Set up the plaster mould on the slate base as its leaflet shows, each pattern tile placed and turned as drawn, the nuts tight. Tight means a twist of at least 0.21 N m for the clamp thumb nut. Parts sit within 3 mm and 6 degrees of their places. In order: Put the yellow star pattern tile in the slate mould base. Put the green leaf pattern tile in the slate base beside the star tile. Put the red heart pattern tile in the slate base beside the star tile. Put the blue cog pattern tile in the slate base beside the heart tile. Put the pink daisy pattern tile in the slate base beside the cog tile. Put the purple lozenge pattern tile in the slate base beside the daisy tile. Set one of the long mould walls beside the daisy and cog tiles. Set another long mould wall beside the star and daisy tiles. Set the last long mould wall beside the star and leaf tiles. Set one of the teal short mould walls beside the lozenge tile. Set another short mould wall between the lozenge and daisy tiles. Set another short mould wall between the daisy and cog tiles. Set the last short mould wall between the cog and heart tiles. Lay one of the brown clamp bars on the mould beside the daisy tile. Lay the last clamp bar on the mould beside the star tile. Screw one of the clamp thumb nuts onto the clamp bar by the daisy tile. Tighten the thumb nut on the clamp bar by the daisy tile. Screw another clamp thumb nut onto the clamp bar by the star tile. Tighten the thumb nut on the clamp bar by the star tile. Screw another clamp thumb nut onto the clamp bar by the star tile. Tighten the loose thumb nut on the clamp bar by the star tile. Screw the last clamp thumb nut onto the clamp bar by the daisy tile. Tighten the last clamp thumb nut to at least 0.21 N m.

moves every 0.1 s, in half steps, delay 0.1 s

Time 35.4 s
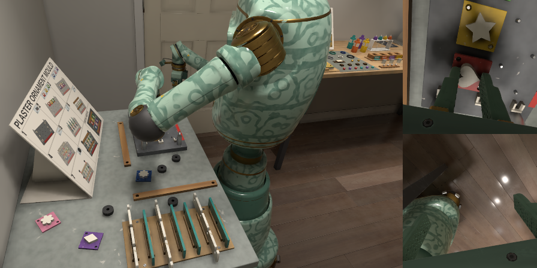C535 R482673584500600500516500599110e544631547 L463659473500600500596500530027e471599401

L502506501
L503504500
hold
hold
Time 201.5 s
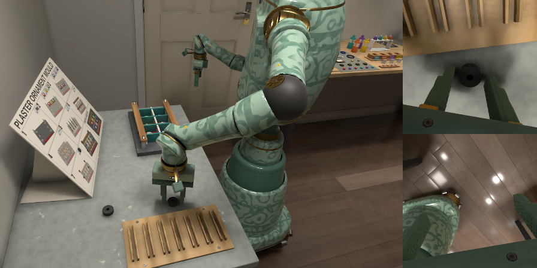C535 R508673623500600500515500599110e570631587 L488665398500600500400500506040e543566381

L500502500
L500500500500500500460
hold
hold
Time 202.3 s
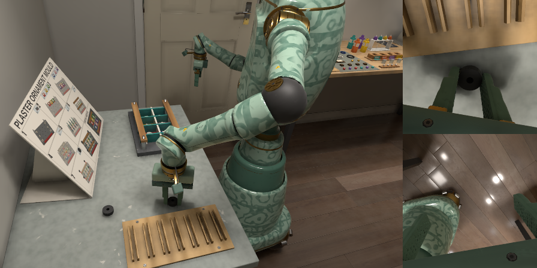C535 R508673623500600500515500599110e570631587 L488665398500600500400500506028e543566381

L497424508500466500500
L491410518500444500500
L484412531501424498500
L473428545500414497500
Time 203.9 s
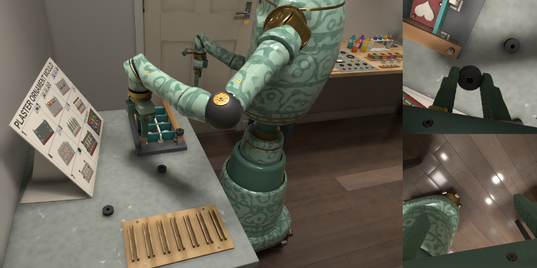C535 R508673623500600500515500599110e570631587 L458640448501600500552499415028e515587403

L492524517502492501500
L499518502
L501508498
hold
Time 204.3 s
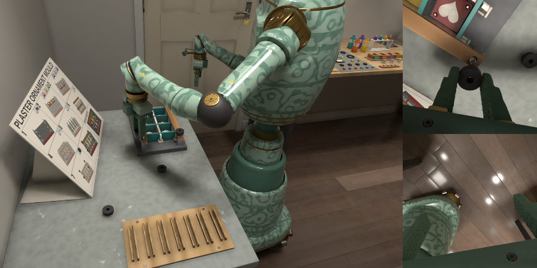C535 R508673623500600500515500599110e570631587 L455645453500600500561500421028e512591408

hold
L509500504
L517500511
L516502509
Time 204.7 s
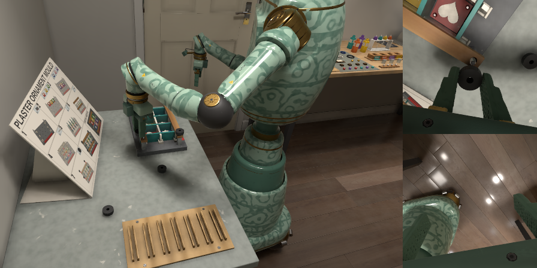C535 R508673623500600500515500599110e570631587 L456645454500600500561500420028e512591408

L511504506
L505504504
L502506501
L502508501
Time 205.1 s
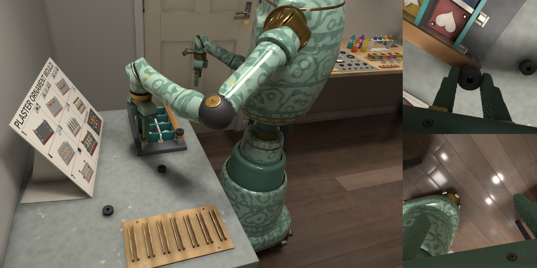C535 R508673623500600500515500599110e570631587 L458646455500600500561500420028e513591407

L502508501
L501508498
L501508498
hold
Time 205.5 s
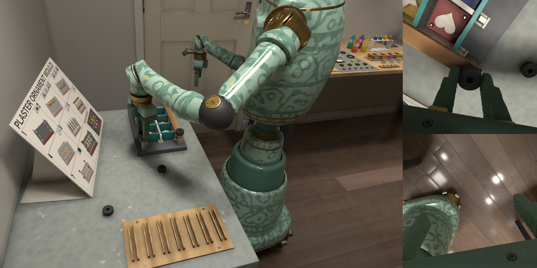C535 R508673623500600500515500599110e570631587 L459648456500600500561500420028e513592408

hold
L500502500500548500500
L500502500500596500500e504512505
L500502500500614500500
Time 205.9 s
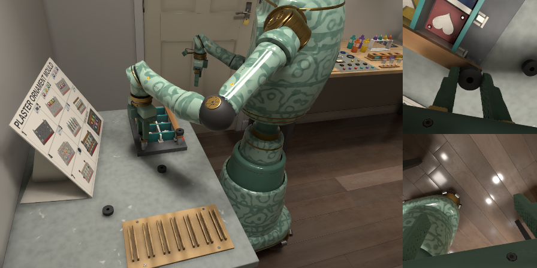C535 R508673623500600500515500599110e570631587 L459648456500600500549500413028e513593408

L500502500500616500500
L500502500500618500500
L500502500500616500500
L501502498500614500500e505510504
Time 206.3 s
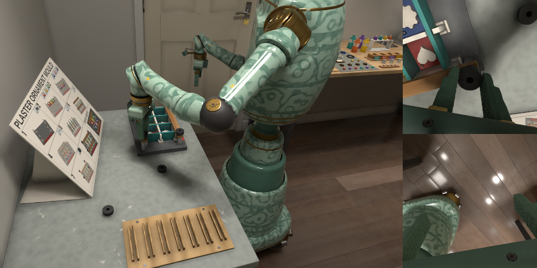C535 R508673623500600500515500599110e570631587 L459648456500600500466500406028e514594409

L501502498501618498500
L501502498501618498500
L501502498501616498500
L500502500500616500500
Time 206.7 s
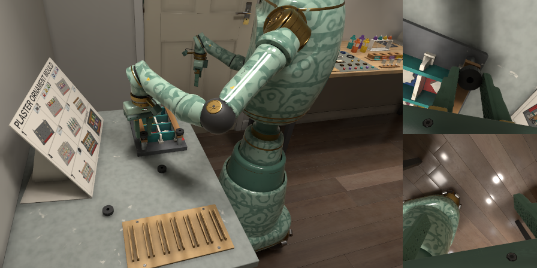C535 R508673623500600500515500599110e570631587 L459648456500600500406500465028e514596409

L498502499501618498500e505510506
L498500499501616498500
L498500499500616500500
L498500499500616500500
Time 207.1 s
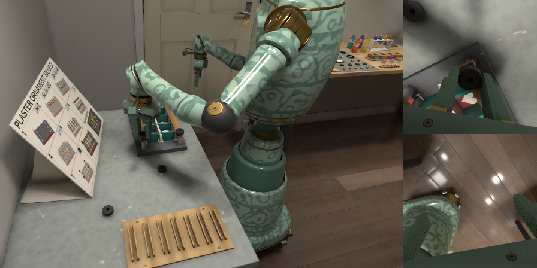C535 R508673623500600500515500599110e570631587 L459648456500600500413500549028e515597410

L498500499502616501500e505510504
L498500499502616501500
L498500499500616500500
L498500499502616501500
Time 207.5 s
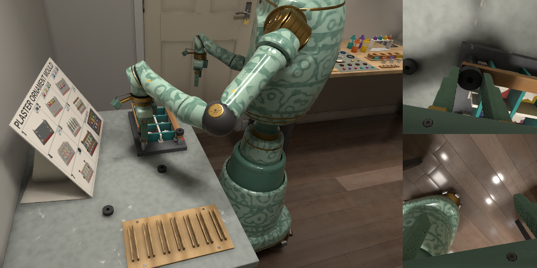C535 R508673623500600500515500599110e570631587 L459648456500600500481500598028e515599411

L498500499502614501500e505510506
L498500499500616500500
L498500499502610501500
L497500500502582501500
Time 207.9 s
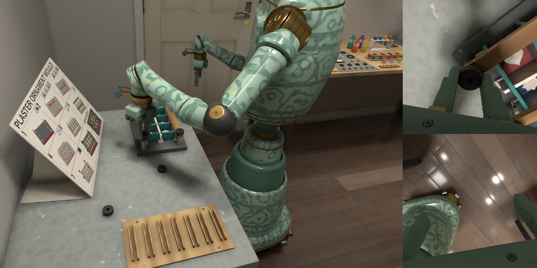C535 R508673623500600500515500599110e570631587 L459649455500600499563501578028e516600412

L498500499500546500510
L500500500500522500500
hold
L500500500
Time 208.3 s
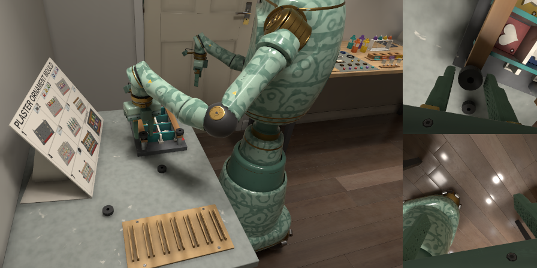C535 R508673623500600500515500599110e570631587 L459649455499600500589501545038e516600412

L500500500501492498500
L500498500500454500500
L502498501500412500500e498500499
L502498501500392500500
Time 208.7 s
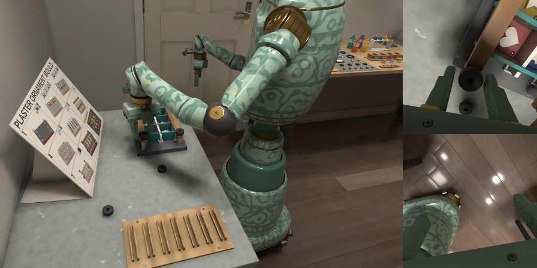C535 R508673623500600500515500599110e570631587 L458649455500600500582500557038e516600412

L500498500500390500500
L498498499498390499500
L500500500498388499500e498496499
L502500501500388500500
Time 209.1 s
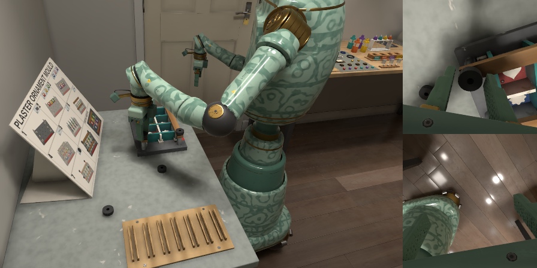C535 R508673623500600500515500599110e570631587 L458648455500600500514500599038e515599411

L502498501499388502500
L501498498499388502500
L501500498500390500500e498498499
L500500500500390500500
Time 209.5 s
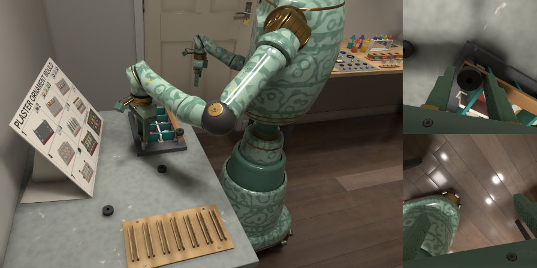C535 R508673623500600500515500599110e570631587 L459648456500600500435500576038e515597410

L500500500500390500500
L500498500500390500500
L503498500500388497500
L502498501500388500500e497496500
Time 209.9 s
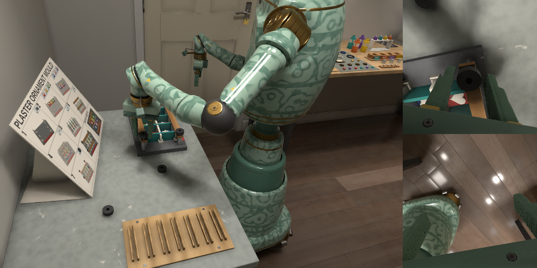C535 R508673623500600500515500599110e570631587 L458649455500600500400500503038e515596409

L500500500500390500500
L502500501500390500500
L500500500500390500500
L500500500500388500500
